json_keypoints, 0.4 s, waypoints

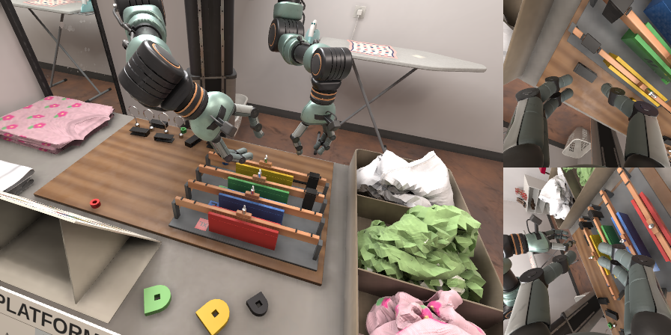R 598 4 1082, -14 71 -69, 35 -61 -71, 32, tips 0 -25 145, 12 24 146, -12 24 146. L 496 204 972, 0 0 -100, 6 -100 0, 42, tips 0 30 145, 12 -29 147, -12 -29 147. Base. Camera 1036 -118 1397, -73 21 -64, 23 97 6
{"right": {"points": [614.6, -81.9, 1163.9, 588.7, 19.5, 1099.8, 607.0, -12.1, 1063.2], "thumb": [0.0, -24.9, 145.1], "index": [11.5, 24.2, 146.5], "middle": [-11.5, 23.6, 146.1]}, "left": {"points": [496.0, 203.9, 1091.5, 498.2, 173.7, 971.4, 494.3, 235.2, 971.7], "thumb": [0.0, 29.8, 145.3], "index": [11.5, -29.1, 146.8], "middle": [-11.5, -28.7, 146.8]}, "base": [0.0, 0.0, 0.000]}

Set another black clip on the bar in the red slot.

{"right": {"points": [614.6, -81.8, 1163.8, 588.6, 19.6, 1099.7, 606.9, -11.8, 1063.2], "thumb": [0.0, -25.6, 145.2], "index": [11.5, 24.4, 146.4], "middle": [-11.5, 23.5, 146.1]}, "left": {"points": [476.4, 203.4, 1074.5, 497.7, 182.0, 954.4, 454.3, 225.7, 954.7], "thumb": [0.0, 29.9, 145.3], "index": [11.5, -29.5, 146.1], "middle": [-11.5, -28.7, 146.1]}}
